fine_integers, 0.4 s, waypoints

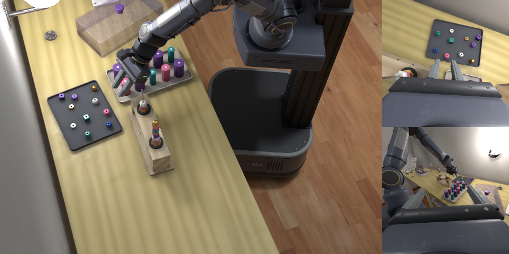R 269 -79 301, 33 94 -10, 94 -34 -6, 110. L 536 412 115, 48 35 -80, 61 -79 2, 28. Base. Camera 289 1452 1537, 1 -54 -84, -100 -6 3
26868,-7872,30060,-15584,-10363,-13509,11000,53629,41151,11485,-26616,-9232,-8939,2792,0,0,0

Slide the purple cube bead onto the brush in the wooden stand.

26849,-7863,30063,-15567,-10372,-13520,11000,68798,38148,6538,-27574,-4115,-11949,2792,-5,0,-1
